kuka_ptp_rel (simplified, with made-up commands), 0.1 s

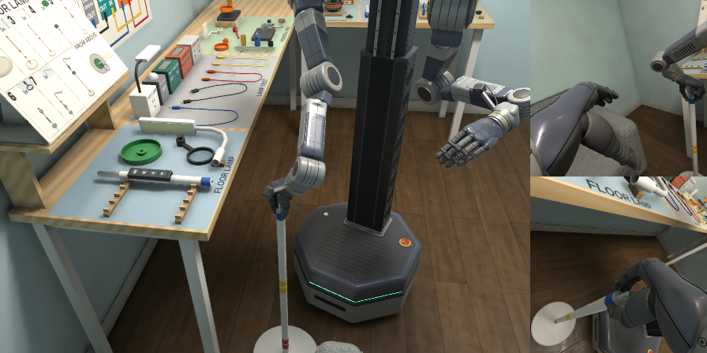R joints -35 56 45 15 -62 -96 144, 495 -68 755, 0 0 -100, -46 -89 0, 17, tips 16 31 124, 24 62 125, 6 63 124, -10 43 56, -22 42 50. L joints 5 -22 61 111 92 -92 -56, 286 309 945, 40 -50 -77, -86 9 -50, 96, tips 15 12 123, 21 -106 124, 4 -106 125, -13 -107 122, -28 -104 102. Torso joints 629. Base. Camera 1308 442 1604, -66 -45 -60, -53 84 -5

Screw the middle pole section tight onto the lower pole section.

R: PTP_REL {A1 -0.62, A2 -0.50, A3 -0.10, A4 1.23, A5 0.05, A6 -0.16, A7 -0.95}
R: GRIP(2.1)
R: SET_thumb({thumb_x -0.8, thumb_y -6.9, thumb_z 2.5})
R: SET_index({index_x 0.8, index_y 3.2, index_z 1.0})
R: SET_middle({middle_x 0.2, middle_y 3.0, middle_z 1.4})
